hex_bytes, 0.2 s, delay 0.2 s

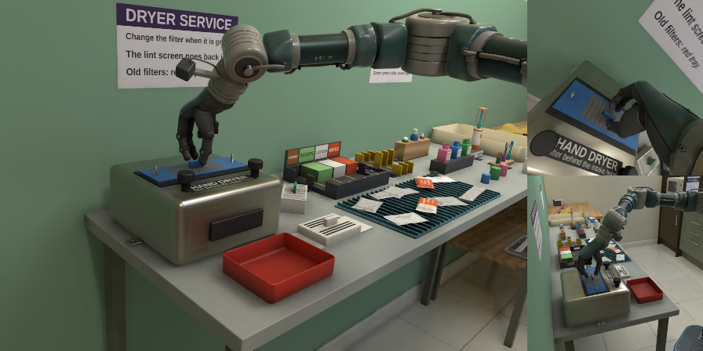R -110 225 816, 1 100 0, -69 0 73, 21, tips 15 28 124, 24 65 125, 6 65 125, -10 40 66, -22 39 60. Base. Camera 372, 2 30 95, 100 -8 0

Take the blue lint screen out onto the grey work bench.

8008008008077FF800C5A800800800800800800800800800800800800800800800800800800
